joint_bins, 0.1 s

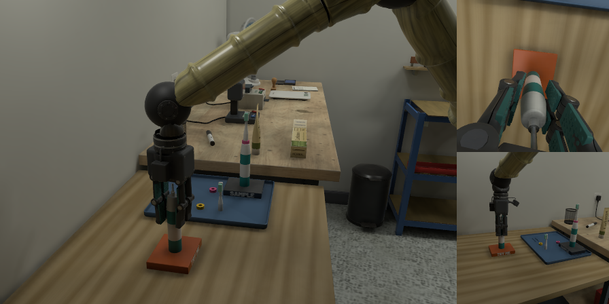R joints 140 -9 2 83 7 -57 119, 848 -109 107, -1 0 -100, -90 43 1, 33. Torso joints 505. Camera 793 611 514, -7 -93 -35, -100 8 1

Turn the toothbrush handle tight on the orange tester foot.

128 128 128 128 128 128 128 97 128
